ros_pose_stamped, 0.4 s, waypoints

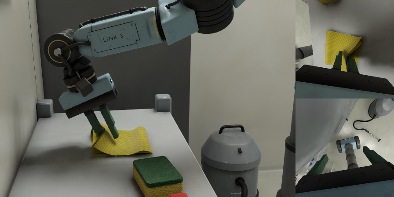R 357 12 1293, 0 0 -100, 0 -100 0, 110. L 263 611 986, -31 -24 -92, 71 58 -40, 16. Camera -294 1190 1314, 59 -76 -29, -79 -61 -1
right_pose: {position: {x: 0.3570, y: 0.0117, z: 1.2930}, orientation: {x: 1.000, y: 0.000, z: 0.000, w: 0.000}}
right_gripper: {position: 0.1100}
left_pose: {position: {x: 0.2628, y: 0.6110, z: 0.9864}, orientation: {x: -0.422, y: -0.884, z: 0.181, w: 0.091}}
left_gripper: {position: 0.0163}

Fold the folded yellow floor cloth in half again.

right_pose: {position: {x: 0.3569, y: 0.0117, z: 1.2931}, orientation: {x: 1.000, y: 0.000, z: 0.000, w: 0.000}}
left_pose: {position: {x: 0.2659, y: 0.6135, z: 0.9924}, orientation: {x: -0.422, y: -0.884, z: 0.181, w: 0.091}}
left_gripper: {position: 0.0543}
